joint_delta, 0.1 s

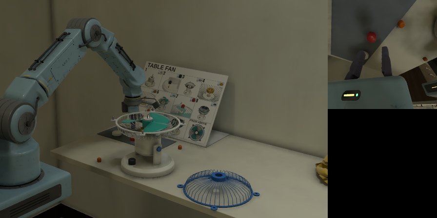R joints -10 55 -6 80 -7 52 -150, 669 61 79, 1 -1 -100, -68 -74 0, 41. Torso joints 542. Camera -748 -1129 735, 77 56 -30, 60 -80 2

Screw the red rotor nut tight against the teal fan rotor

R500525503472509509493500
